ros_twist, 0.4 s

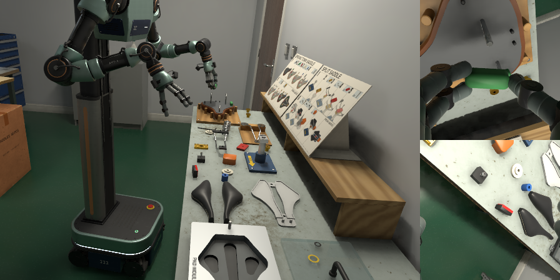R 379 -301 208, 55 -11 -83, 68 -51 52, 126, tips 0 -75 146, 12 74 147, -12 74 147. L 438 376 171, 34 12 -93, 18 96 19, 35, tips 0 26 145, 12 -26 146, -12 -26 146. Base. Camera 653 -1437 557, -11 92 -38, 98 15 9

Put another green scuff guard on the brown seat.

right_twist: {linear: {x: 0.000, y: 0.000, z: 0.000}, angular: {x: 0.00, y: 0.00, z: 0.00}}
right_gripper: {position: 0.126}
right_thumb: {thumb_x: 0.000, thumb_y: 0.000, thumb_z: 0.000}
right_index: {index_x: 0.000, index_y: 0.000, index_z: 0.000}
right_middle: {middle_x: 0.000, middle_y: 0.000, middle_z: 0.000}
left_twist: {linear: {x: -0.092, y: 0.008, z: -0.040}, angular: {x: -0.36, y: 0.56, z: 0.73}}
left_gripper: {position: 0.020}
left_thumb: {thumb_x: 0.000, thumb_y: 0.000, thumb_z: 0.000}
left_index: {index_x: 0.000, index_y: 0.000, index_z: 0.000}
left_middle: {middle_x: 0.000, middle_y: 0.000, middle_z: 0.000}
cmd_vel: {linear: {x: 0.000, y: 0.000}, angular: {z: 0.000}}
